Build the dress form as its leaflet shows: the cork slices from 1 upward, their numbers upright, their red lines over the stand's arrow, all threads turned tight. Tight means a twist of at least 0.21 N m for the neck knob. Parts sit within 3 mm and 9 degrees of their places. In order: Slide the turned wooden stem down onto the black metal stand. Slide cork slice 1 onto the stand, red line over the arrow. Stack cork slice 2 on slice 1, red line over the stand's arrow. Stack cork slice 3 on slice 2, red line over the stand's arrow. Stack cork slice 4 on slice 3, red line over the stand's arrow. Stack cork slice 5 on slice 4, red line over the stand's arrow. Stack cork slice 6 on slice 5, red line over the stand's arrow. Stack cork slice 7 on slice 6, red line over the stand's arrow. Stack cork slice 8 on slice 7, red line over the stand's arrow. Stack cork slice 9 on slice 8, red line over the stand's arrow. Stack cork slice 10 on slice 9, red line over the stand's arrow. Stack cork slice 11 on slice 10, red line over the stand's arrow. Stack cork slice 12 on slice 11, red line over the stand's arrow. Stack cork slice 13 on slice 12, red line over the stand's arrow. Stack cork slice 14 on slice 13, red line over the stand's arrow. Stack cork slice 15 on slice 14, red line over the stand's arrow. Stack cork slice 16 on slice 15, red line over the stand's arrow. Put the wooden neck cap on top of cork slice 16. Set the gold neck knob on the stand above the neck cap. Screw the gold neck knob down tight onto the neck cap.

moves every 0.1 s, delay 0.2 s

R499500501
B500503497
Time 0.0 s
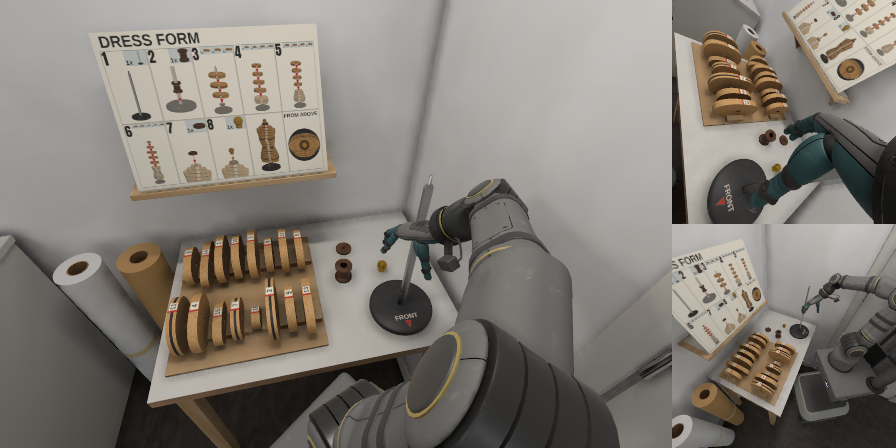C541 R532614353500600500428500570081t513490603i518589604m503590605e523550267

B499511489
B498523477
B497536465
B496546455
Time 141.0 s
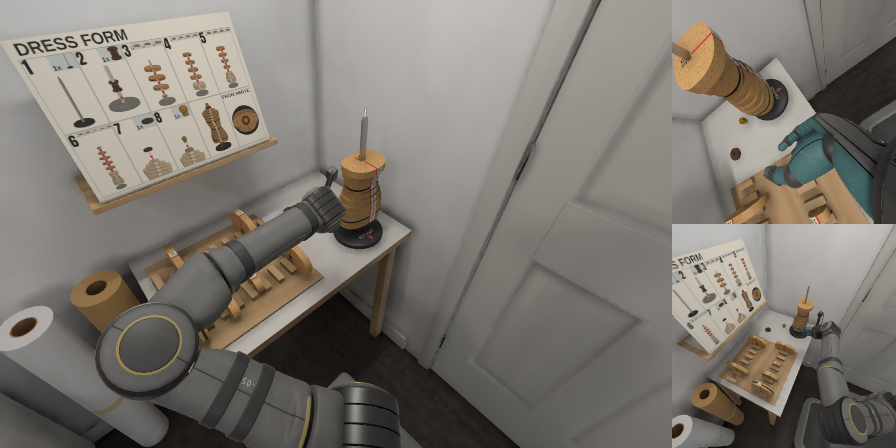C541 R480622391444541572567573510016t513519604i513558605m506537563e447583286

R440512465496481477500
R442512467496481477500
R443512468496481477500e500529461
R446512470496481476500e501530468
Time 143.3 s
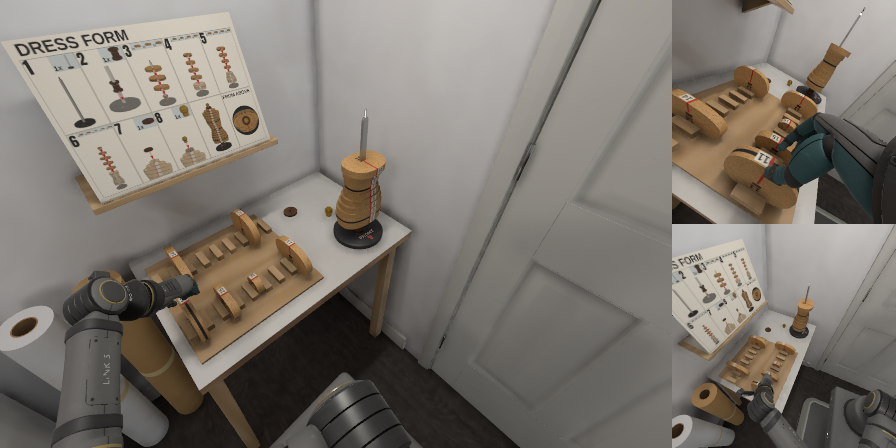C541 R415644352477594525573500568016t513519604i513558605m506537563e446612252

hold
R501503501
R501507502
R500513502500501501500
R499516502t500504500i500497500
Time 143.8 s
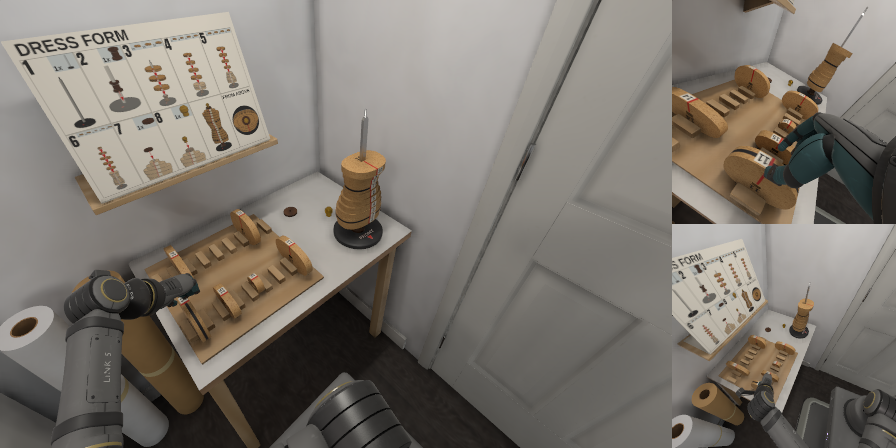C541 R415644352477594525573500568016t513519604i513558605m506537563e446612252

R499514502t500506500i500495500
R500510502500500500500i500495500
R500505501t500505500i500494500
Rt500501500i500498500
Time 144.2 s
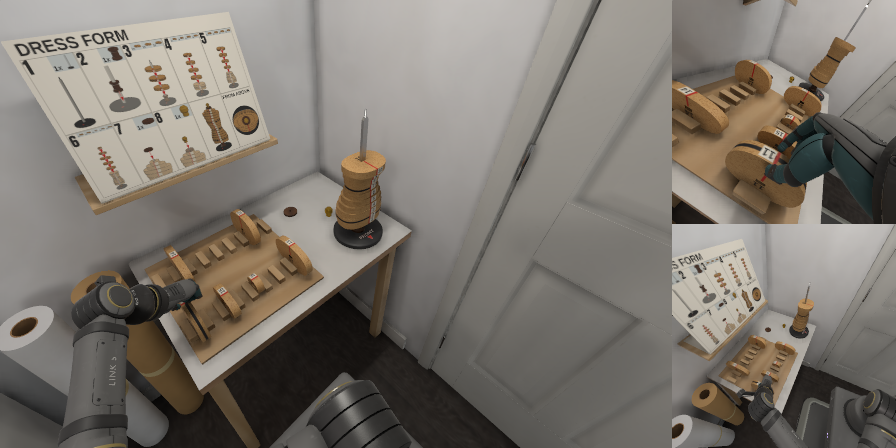C541 R415649352477594525574500568010t513523605i513555606m506537563e446614253

Rt500505498i501494498m500500499
Rt501511496i502489496m500500497
R501500501t501514495i502487495
R501498501m500500497
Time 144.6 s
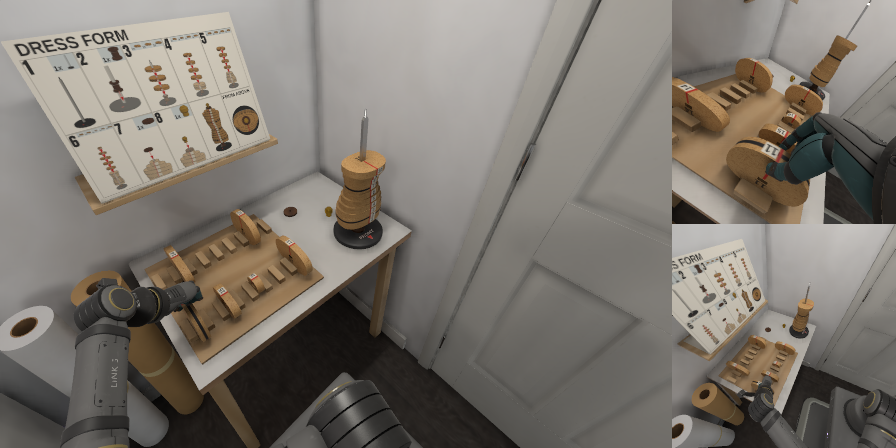C541 R415650352477594525573500568008t513524604i513553605m506537562e446615253

R501491501t501513496m500500497e500500500
R503481502500501501500e500497500
R516468507501505507500m500500497
R531458513501510514500
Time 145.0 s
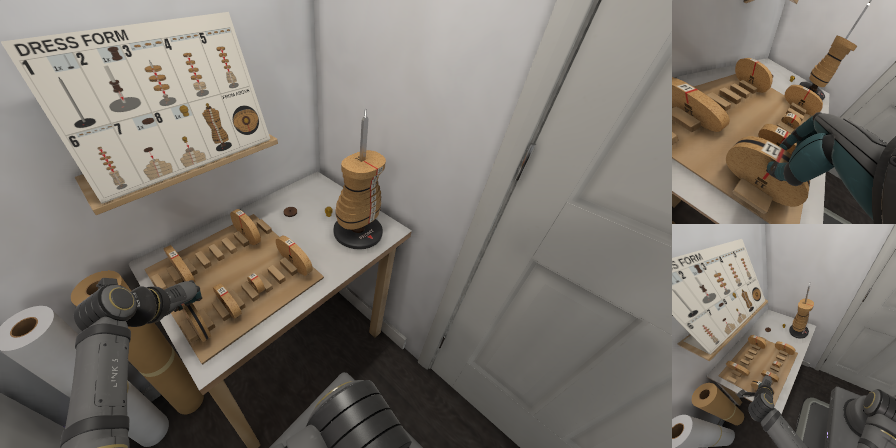C541 R415649352477594525573500568007t513525604i513552605m506537558e446614253

R543455522501514520500
R548457530501516522500m500500498
R550460535501517523500e496470521
R550460536502517523500e497469526
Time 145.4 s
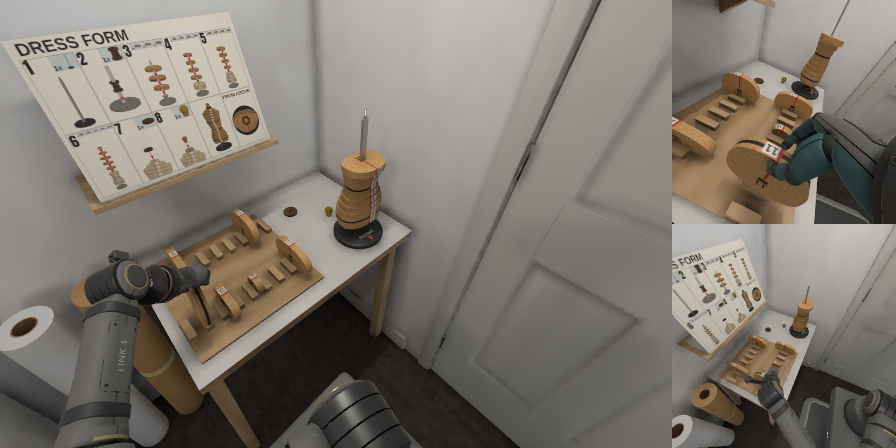C541 R426634358464588530580513558007t513525604i513552605m506537556e446604254

R550460536502517523500m500501498e498469530
R550460536502517523500e501466533
R550461536502517523500e504466537
R550461535501517523500e508465539
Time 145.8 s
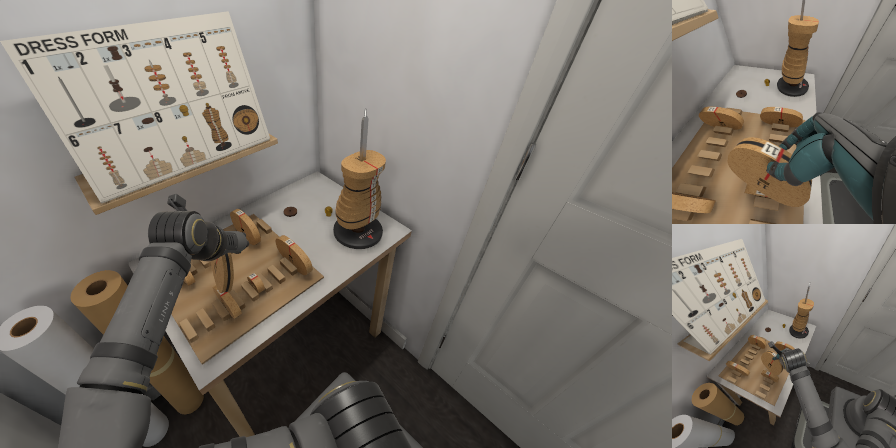C541 R443619371447574541583537541007t513525604i513552605m506538553e445592265

R550461535501517523500e512465540
R549461536502517523500e516466541
R549461536502517523500e520468541
R548460535502517523500e524470541
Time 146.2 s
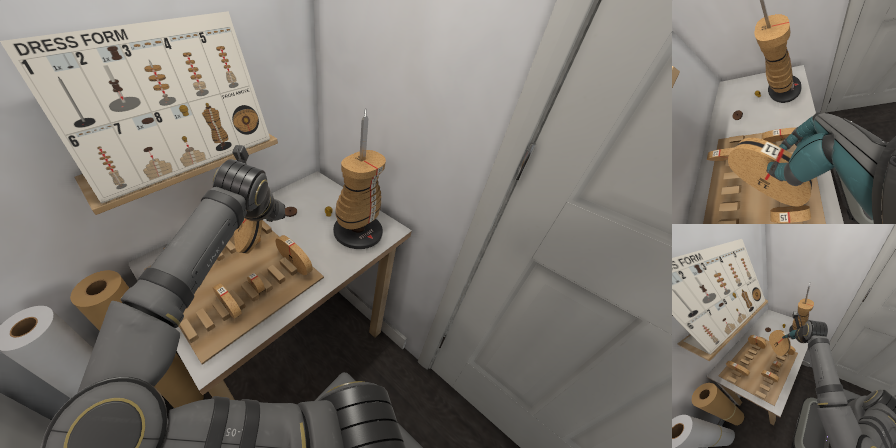C541 R461604384438557554576560524008t513525604i513552605m506538553e449579279

R548460535502517523500e528472540
R548461535502517524500e532475539
R548461535502517523500e535478538
R548461535502517523500e538481537
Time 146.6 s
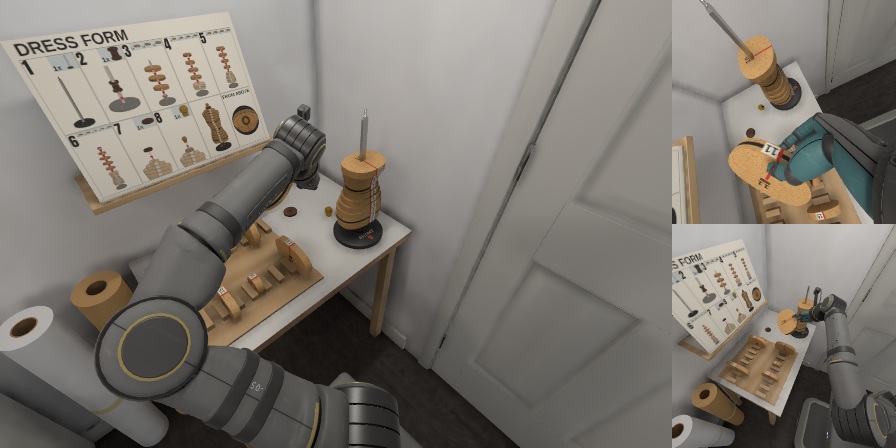C541 R478589398437537568559580511008t513525604i513552605m506538553e459569294

R547461535502517523500e540485536
R547461535502517524500e542489536
R547464535502517523500e543494535
R548470534502516522500e544499534
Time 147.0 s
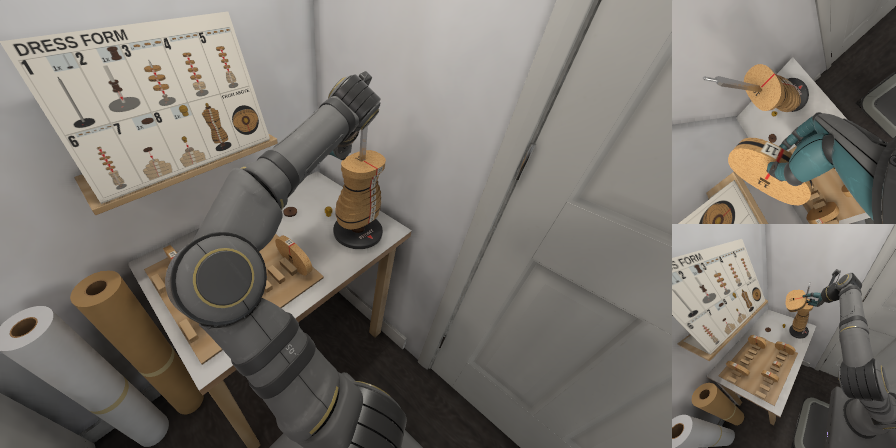C541 R495575411445519581534594502008t513525604i513552605m506538553e473563308

R550487530502514519500e540504531
R551503525502511516500e535508528
R543513519501508511500
R532514513501505507500
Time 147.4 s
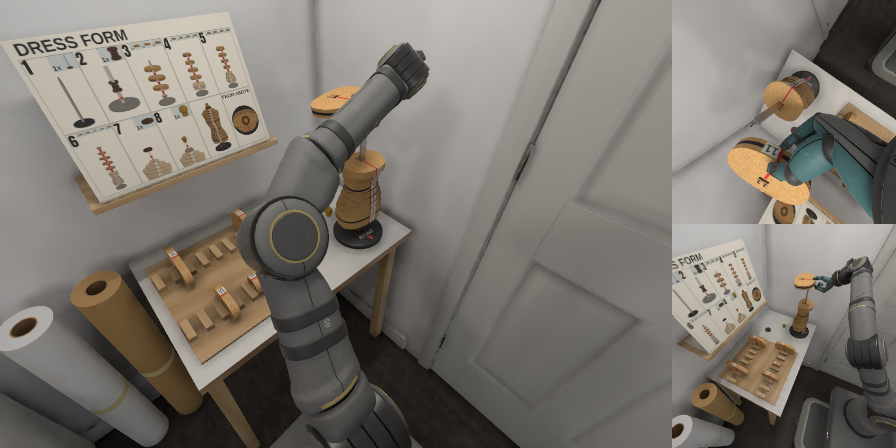C541 R514565423459505591509600499008t513525604i513552605m506538553e488564320

R517510507501503503500
hold
hold
hold
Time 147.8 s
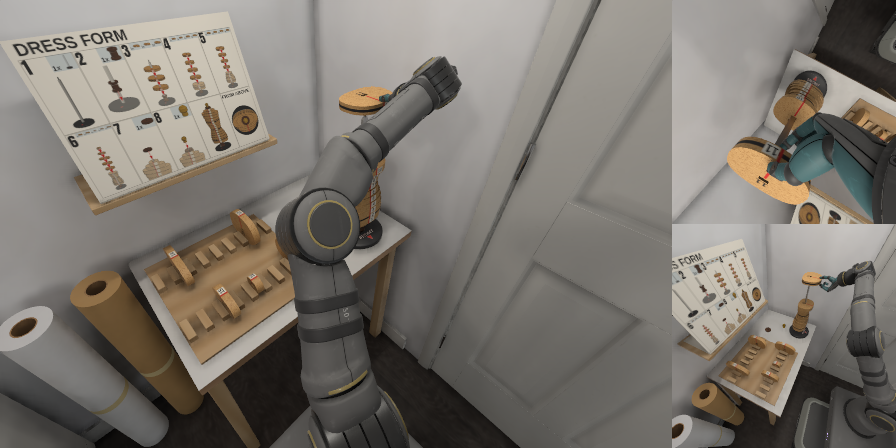C541 R525569428464500593500600500008t513525604i513552605m506538553e493566324

hold
hold
hold
R499500499
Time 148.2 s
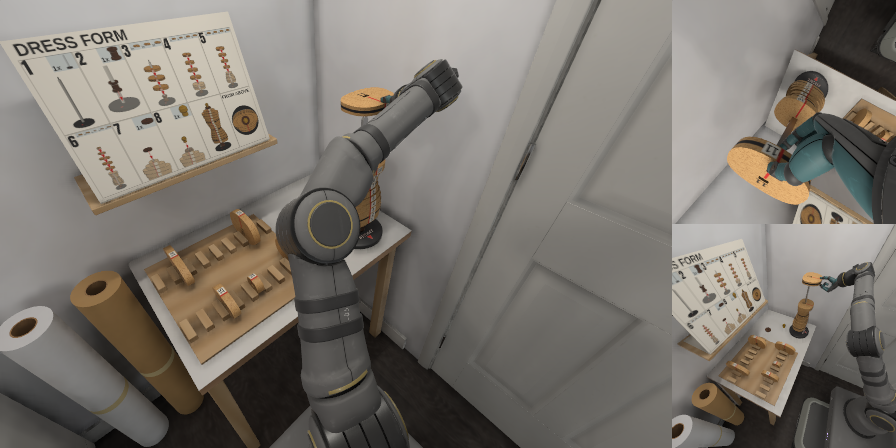C541 R525569428464500593500600500008t513525604i513552605m506538553e493566324

hold
hold
hold
R499504500500500502500
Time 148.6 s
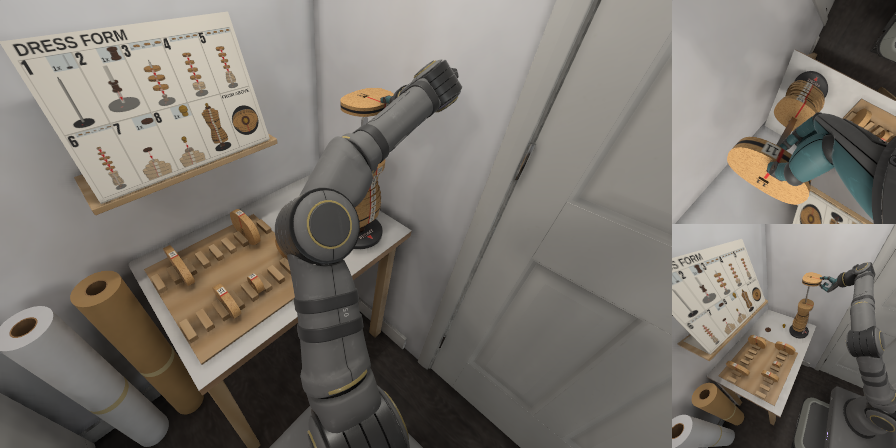C541 R525570428464500593500600500008t513525604i513552605m506538553e492565324

R499510500500500504500
R500516500
R500519500
R500518500
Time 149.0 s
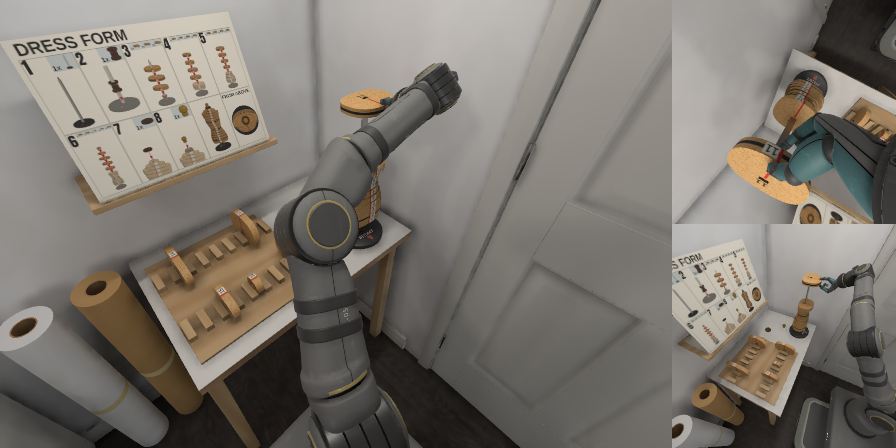C541 R525573428464499593497600500008t513525604i513552605m506538553e492565323

R499516500t501510497i501491497
R499513500t500503499i500497499
R500510500t500499500i500501500
R501508500t500499500i500501500
